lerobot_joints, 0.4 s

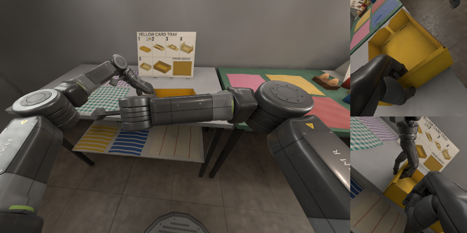R joints 105 -3 -89 99 43 -91 91, 490 161 934, 28 5 -96, 94 18 28, 0, tips 21 44 80, 17 47 124, 7 44 75, -10 40 66, -23 39 60. L joints 101 29 -91 41 127 -82 -78, 643 219 869, 0 0 -100, -4 100 0, 5, tips 15 -39 124, 21 -59 125, 4 -59 124, -12 -62 121, -27 -61 109. Torso joints 184. Base. Head 6 36. Camera 163 12 1268, 70 8 -71, 10 -99 -2
{"right_j1.pos": 105.5, "right_j2.pos": -3.2, "right_j3.pos": -88.7, "right_j4.pos": 98.8, "right_j5.pos": 42.6, "right_j6.pos": -91.1, "right_j7.pos": 91.0, "right_grip.pos": 0, "right_thumb_x.pos": 21.2, "right_thumb_y.pos": 44.0, "right_thumb_z.pos": 80.2, "right_index_x.pos": 17.3, "right_index_y.pos": 47.3, "right_index_z.pos": 124.3, "right_middle_x.pos": 6.5, "right_middle_y.pos": 44.0, "right_middle_z.pos": 74.8, "right_ring_x.pos": -10.1, "right_ring_y.pos": 40.3, "right_ring_z.pos": 66.4, "right_little_x.pos": -22.5, "right_little_y.pos": 38.8, "right_little_z.pos": 60.2, "left_j1.pos": 100.8, "left_j2.pos": 29.3, "left_j3.pos": -91.1, "left_j4.pos": 41.4, "left_j5.pos": 127.1, "left_j6.pos": -82.1, "left_j7.pos": -78.1, "left_grip.pos": 5, "left_thumb_x.pos": 15.0, "left_thumb_y.pos": -39.0, "left_thumb_z.pos": 123.6, "left_index_x.pos": 21.2, "left_index_y.pos": -59.2, "left_index_z.pos": 125.3, "left_middle_x.pos": 3.6, "left_middle_y.pos": -59.2, "left_middle_z.pos": 124.2, "left_ring_x.pos": -12.2, "left_ring_y.pos": -62.3, "left_ring_z.pos": 120.9, "left_little_x.pos": -27.2, "left_little_y.pos": -60.5, "left_little_z.pos": 108.8, "t1.pos": 183.8, "forward.pos": 0.0, "left.pos": 0.0, "turn_left.pos": 0.0, "pan.pos": 6.1, "tilt.pos": 35.9}

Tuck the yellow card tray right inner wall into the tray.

{"right_j1.pos": 102.2, "right_j2.pos": 4.8, "right_j3.pos": -91.5, "right_j4.pos": 112.8, "right_j5.pos": 40.0, "right_j6.pos": -94.6, "right_j7.pos": 96.0, "right_grip.pos": 0, "right_thumb_x.pos": 20.5, "right_thumb_y.pos": 44.7, "right_thumb_z.pos": 80.5, "right_index_x.pos": 16.9, "right_index_y.pos": 47.4, "right_index_z.pos": 124.7, "right_middle_x.pos": 6.6, "right_middle_y.pos": 43.9, "right_middle_z.pos": 74.7, "right_ring_x.pos": -10.2, "right_ring_y.pos": 39.7, "right_ring_z.pos": 66.4, "right_little_x.pos": -22.3, "right_little_y.pos": 38.9, "right_little_z.pos": 60.7, "left_j1.pos": 100.5, "left_j2.pos": 28.5, "left_j3.pos": -90.7, "left_j4.pos": 39.4, "left_j5.pos": 127.2, "left_j6.pos": -84.4, "left_j7.pos": -81.0, "left_grip.pos": 0, "left_thumb_x.pos": 15.7, "left_thumb_y.pos": -47.9, "left_thumb_z.pos": 120.6, "left_index_x.pos": 20.7, "left_index_y.pos": -51.8, "left_index_z.pos": 122.8, "left_middle_x.pos": 3.8, "left_middle_y.pos": -56.8, "left_middle_z.pos": 123.3, "left_ring_x.pos": -11.9, "left_ring_y.pos": -62.0, "left_ring_z.pos": 121.0, "left_little_x.pos": -27.1, "left_little_y.pos": -60.2, "left_little_z.pos": 108.8, "t1.pos": 183.5, "forward.pos": 0.0, "left.pos": 0.0, "turn_left.pos": 0.0, "pan.pos": 6.1, "tilt.pos": 35.9}
